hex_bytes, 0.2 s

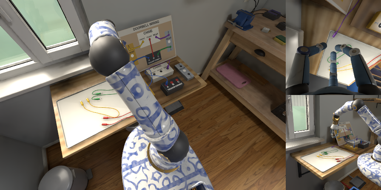R -171 553 579, -6 99 11, 33 13 -94, 21, tips 0 -28 147, 12 7 147, -12 7 147. Base. Camera 1540, 0 84 55, 100 0 0

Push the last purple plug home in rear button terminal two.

80C81E87C81183A921DA3800800800800800800800800800800800800
